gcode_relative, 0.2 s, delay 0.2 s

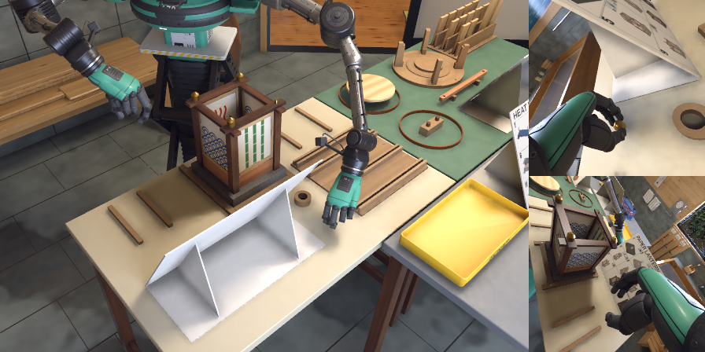R 532 35 319, 0 -1 -100, -3 100 -1, 34, tips 15 22 124, 24 71 125, 6 71 125, -10 40 66, -21 39 59. L 497 535 27, -1 0 -100, -96 28 0, 11, tips 17 -37 123, 23 -64 124, 4 -62 123, -10 -40 66, -21 -39 60. Base. Camera 1399 505 980, -73 -13 -67, -18 98 1

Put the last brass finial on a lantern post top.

T1 G91 G1 X0.0 Y0.0 Z0.0 A0.0 B0.0 C0.0 S33.8
T2 G91 G1 X-9.6 Y3.8 Z24.3 A0.1 B0.0 C-10.7 S0.0
